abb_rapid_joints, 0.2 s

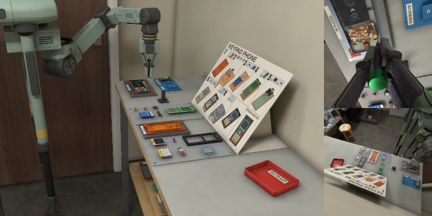R joints -40 114 70 114 59 97 -145, 587 -160 951, 0 0 -100, 91 -41 0, 6. Torso joints 558. Base. Camera 32 -1436 1420, 40 81 -42, 90 -43 3
MoveAbsJ [-40.3,114.2,69.9,113.7,59.4,97.1,-145.3], vmax, fine, tool0;
g_MoveTo 5.6;
Set_torso [558.0];
Set_base [0.0,0.0,0.0];

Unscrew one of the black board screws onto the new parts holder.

MoveAbsJ [-37.5,109.6,68.7,110.2,63.6,102.0,-122.7], vmax, fine, tool0;
g_MoveTo 0.4;
Set_base [-0.2,0.0,0.0];
